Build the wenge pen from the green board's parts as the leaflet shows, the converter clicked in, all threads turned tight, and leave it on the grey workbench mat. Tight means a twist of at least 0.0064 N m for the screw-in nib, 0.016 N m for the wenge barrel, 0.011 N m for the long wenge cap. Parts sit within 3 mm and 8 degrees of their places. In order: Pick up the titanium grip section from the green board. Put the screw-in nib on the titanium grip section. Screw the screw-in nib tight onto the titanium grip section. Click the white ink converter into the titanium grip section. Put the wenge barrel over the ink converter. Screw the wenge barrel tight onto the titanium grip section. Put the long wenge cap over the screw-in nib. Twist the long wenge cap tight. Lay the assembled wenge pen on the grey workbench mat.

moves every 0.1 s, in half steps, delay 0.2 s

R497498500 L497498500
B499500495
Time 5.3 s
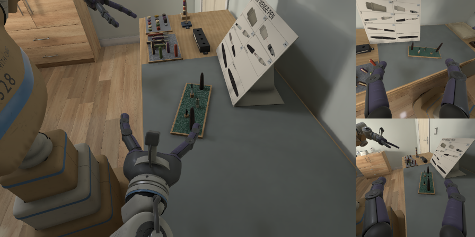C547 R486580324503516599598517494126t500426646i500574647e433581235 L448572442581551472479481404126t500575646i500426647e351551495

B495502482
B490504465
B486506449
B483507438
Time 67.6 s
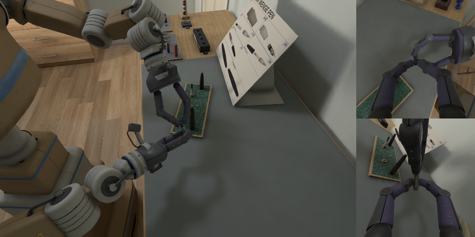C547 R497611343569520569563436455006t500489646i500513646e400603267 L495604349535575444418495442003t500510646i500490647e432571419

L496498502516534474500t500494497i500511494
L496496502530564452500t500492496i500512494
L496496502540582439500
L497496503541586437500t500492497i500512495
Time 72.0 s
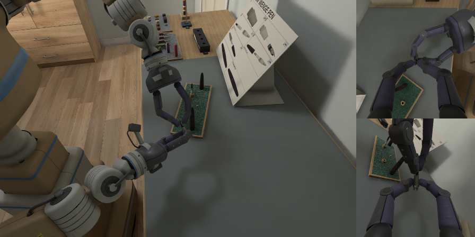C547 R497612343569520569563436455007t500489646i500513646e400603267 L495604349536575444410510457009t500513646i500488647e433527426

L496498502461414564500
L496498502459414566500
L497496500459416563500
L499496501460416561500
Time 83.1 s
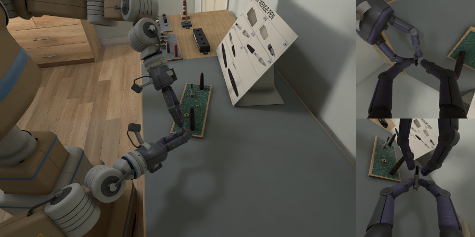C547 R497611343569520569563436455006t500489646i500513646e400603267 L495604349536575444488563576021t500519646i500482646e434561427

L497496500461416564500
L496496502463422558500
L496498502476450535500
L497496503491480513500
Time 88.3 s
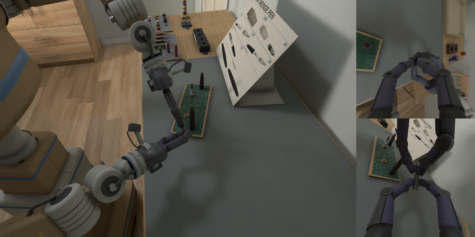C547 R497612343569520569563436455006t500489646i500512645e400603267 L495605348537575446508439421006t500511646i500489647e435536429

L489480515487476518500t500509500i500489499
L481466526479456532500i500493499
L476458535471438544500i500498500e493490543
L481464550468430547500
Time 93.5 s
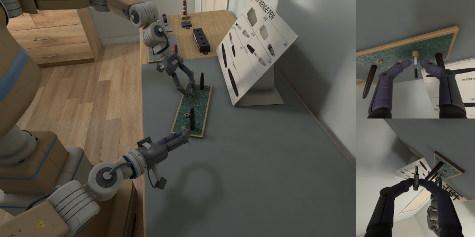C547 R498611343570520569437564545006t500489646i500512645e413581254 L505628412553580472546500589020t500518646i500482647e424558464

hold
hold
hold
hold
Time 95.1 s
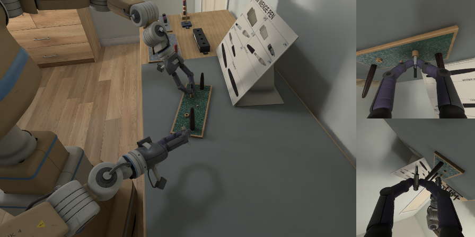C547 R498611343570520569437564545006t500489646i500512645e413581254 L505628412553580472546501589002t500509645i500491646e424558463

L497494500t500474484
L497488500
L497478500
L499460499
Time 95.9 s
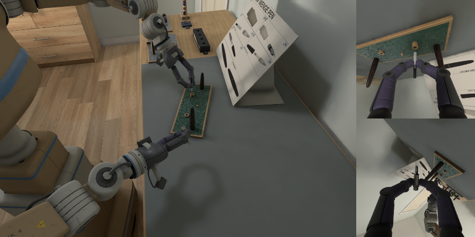C547 R498611343570520569437564545006t500489646i500512645e413581254 L504618410553579470548500588000t500508645i500491646e424554465

L479464440482524484500e489504515
L477468433481526482500
L478468432479526481500
L477470430479524481500
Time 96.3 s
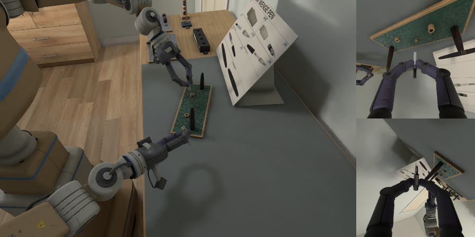C547 R498611343570520569437564545006t500489646i500512645e413581254 L501610399555569453562504578000t500508645i500491646e422554468

L478470432478524480500
L478470432479524478500
L477470433479524478500
L478470432478522477500
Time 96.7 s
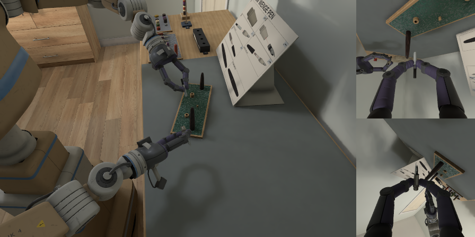C547 R498612343570520569437564545006t500489646i500512645e413581254 L497604384553554435575505566000t500508645i500491646e420559469

L477470430478522477500
L478472432479520475500
L480472433479520475500
L483480438481516480500e511528470
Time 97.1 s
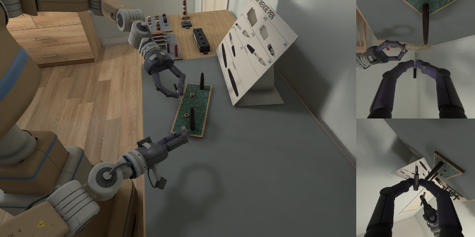C547 R498611343570520569437564545006t500489646i500512645e413581254 L493598369549535420585501553000t500508645i500491646e420565467

L489492450485512484500
L498506458491508489500
L506516467
L509522476
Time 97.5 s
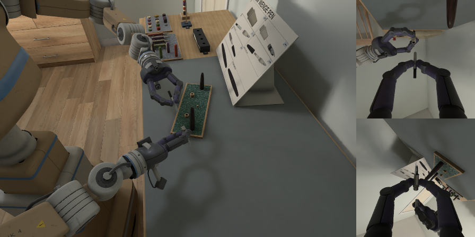C547 R498611343570520569437564545006t500489646i500512645e413581254 L491596358544520413589495545000t500508645i500491646e422571461

L505518483
L502510491
hold
L497498500
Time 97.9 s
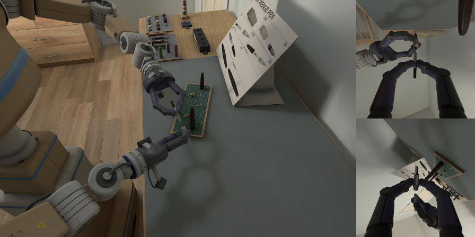C547 R498611343570520569437564545006t500489646i500512645e413581254 L493600354544520412590495544000t500508645i500491646e424573456

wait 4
L499498501
hold
hold
hold
L500500497502500504500
L503502494502500507500
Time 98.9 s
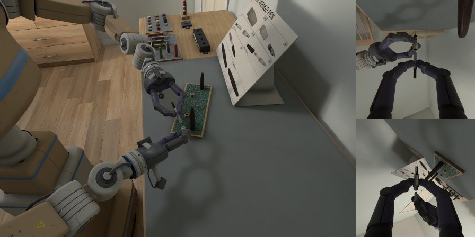C547 R498611343570520569437564545006t500489646i500512645e413581254 L493601354544520413589495544000t500508645i500491646e424573456

L504502493
L503502494
L500504494501500501500
L500504494
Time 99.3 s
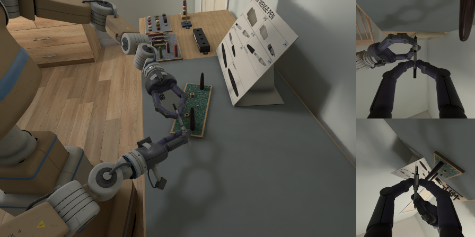C547 R498612343570520569437564545006t500489646i500512645e413581254 L494602353544522413590498544000t500508645i500491646e424573454

hold
hold
hold
L499500499
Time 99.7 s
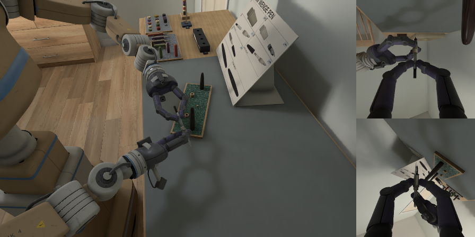C547 R498611343570520569437564545006t500489646i500512645e413581254 L494603352544523413590498544000t500508645i500491646e425573454

L500504494
L501506493
L501506493
L501506493
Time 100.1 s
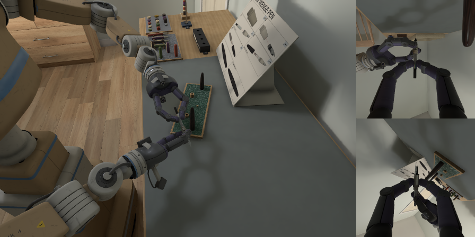C547 R498611343570520569437564545006t500489646i500512645e413581254 L495604351544523413590498544000t500508645i500491646e425574452

L501506493
L501508493503500500500
L501510493t500476485
R495490506501498499500
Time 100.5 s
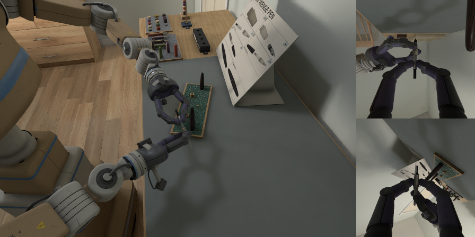C547 R498612343570521568437564545006t500489646i500513645e413581253 L495605350543523413590498544000t500507644i500491646e425574451

hold
hold
L497500500
L496496502
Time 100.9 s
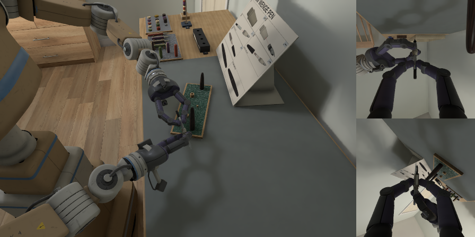C547 R498613342570521568437564545007t500489646i500513645e413581253 L495605350543523413590498544000t500507644i500491645e426574450

L494494503
L495492506
L493490507
L495490506
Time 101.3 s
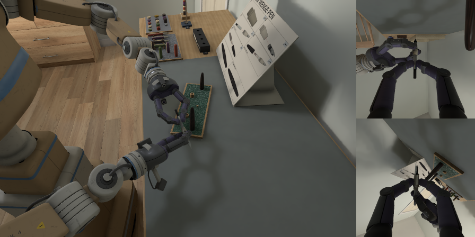C547 R498612343570520569437564545006t500489646i500513645e413581253 L495604351544523413590498544000t500508644i500491646e425574452

L496492504
R499498499
hold
L497496500
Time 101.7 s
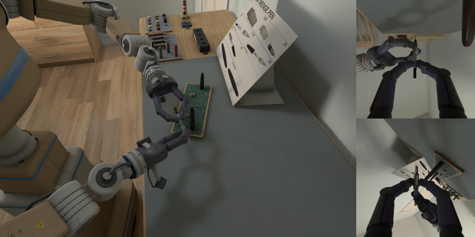C547 R497611343569520569437564545006t500489646i500513645e413581254 L494603352544523413590498544000t500508644i500491646e425573453

hold
L499500499i500539473
L500504494
L501506493
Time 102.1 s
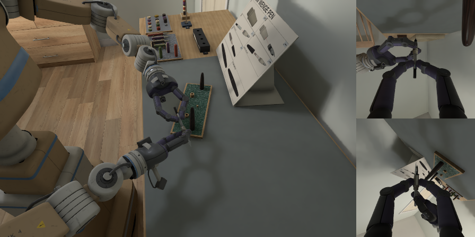C547 R498611343569520569437564545006t500489646i500513645e413581254 L494603352544523413590498544000t500508644i500491646e425573453

Rt500523487i500474487 L501506493
L501508493
L502510491
L502512491
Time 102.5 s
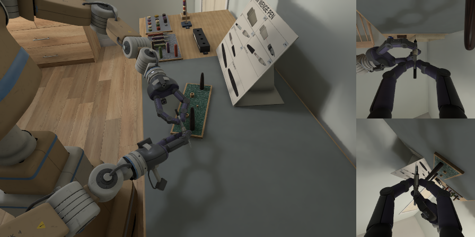C547 R498612343570520569437564545007t500490646i500513646e413581253 L495605350544523413590498544000t500508644i500491646e425574451

L502512491
hold
hold
L498506496
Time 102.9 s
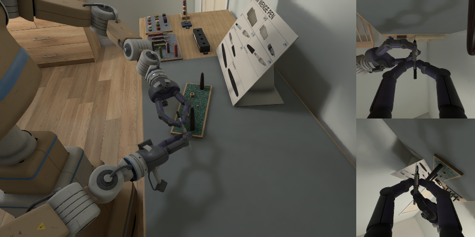C547 R498613342570521568437564545007t500490645i500513646e413581253 L496606349543523413590498544000t500507644i500491645e426575450

hold
hold
L497502500
L494498503
L495494506
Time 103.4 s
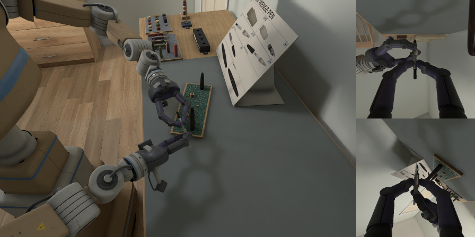C547 R498613342570521568437564545007t500490645i500513646e413581253 L496606349543523413590498544000t500507644i500491645e426575450

L493490505
L493488507
L493488507
hold
